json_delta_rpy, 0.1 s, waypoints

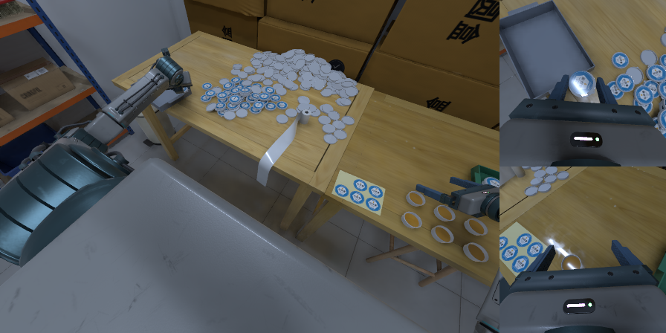R 655 -304 78, 56 54 -63, 71 -71 2, 110. L 572 707 83, 45 49 -75, 74 -67 0, 53. Camera 112 39 602, 45 30 -84, 55 -84 0

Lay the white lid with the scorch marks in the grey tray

{"right": {"position": {"x": 0.0, "y": 0.2, "z": 0.0}}, "left": {"position": {"x": -6.8, "y": 88.6, "z": 2.5}, "rotation": {"roll": 0.2, "pitch": -0.1, "yaw": -1.6}, "grip": 0.40}}
